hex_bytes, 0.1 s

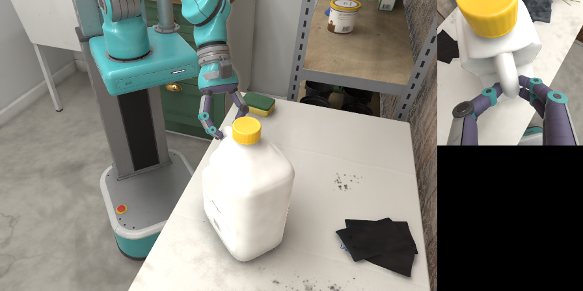R 14 396 496, 16 79 -59, -96 0 -27, 16, tips 0 -15 122, 10 15 123, -10 17 123. Camera 606, 0 66 75, 100 0 0

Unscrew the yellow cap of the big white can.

8028008137FF7FC7F6FCB800800800800800800800800800
